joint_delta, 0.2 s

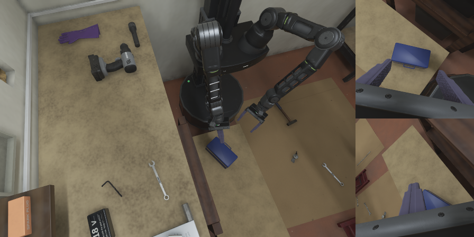R joints -2 38 -16 127 -10 -22 21, 552 -216 720, 60 10 -79, -30 -89 -34, 0. L joints 11 61 15 114 55 -9 53, 473 1 618, 20 -41 -89, -90 -44 0, 98. Torso joints 487. Camera 786 -540 1776, -38 10 -92, 28 96 -1

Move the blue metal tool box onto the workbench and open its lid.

R496489499503503508498500 L494488497507515504493500 T474
